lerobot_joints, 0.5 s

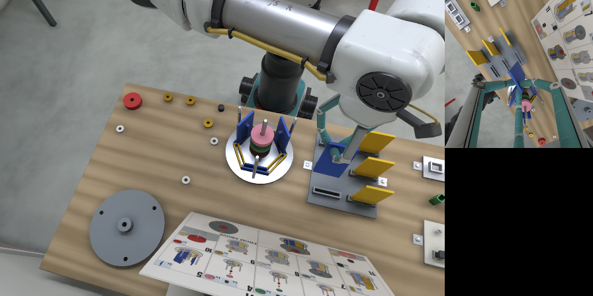R joints 107 0 -86 73 -80 97 -52, 494 179 218, 1 1 -100, 59 -81 0, 9, tips 0 -12 199, 7 4 196, -12 7 200. Torso joints 290. Camera 782 75 738, -37 -17 -91, -35 94 -3
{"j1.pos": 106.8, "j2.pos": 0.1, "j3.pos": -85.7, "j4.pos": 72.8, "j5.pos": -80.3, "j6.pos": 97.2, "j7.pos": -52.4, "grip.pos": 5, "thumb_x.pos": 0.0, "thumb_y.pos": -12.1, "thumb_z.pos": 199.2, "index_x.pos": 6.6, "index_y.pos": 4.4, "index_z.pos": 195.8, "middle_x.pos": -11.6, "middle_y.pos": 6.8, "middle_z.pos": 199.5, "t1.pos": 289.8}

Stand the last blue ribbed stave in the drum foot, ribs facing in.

{"j1.pos": 104.5, "j2.pos": 20.1, "j3.pos": -84.6, "j4.pos": 89.6, "j5.pos": -81.2, "j6.pos": 98.6, "j7.pos": -55.5, "grip.pos": 0, "thumb_x.pos": 0.0, "thumb_y.pos": -6.8, "thumb_z.pos": 197.5, "index_x.pos": -2.7, "index_y.pos": -1.7, "index_z.pos": 191.7, "middle_x.pos": -4.9, "middle_y.pos": 6.1, "middle_z.pos": 197.7, "t1.pos": 289.6}
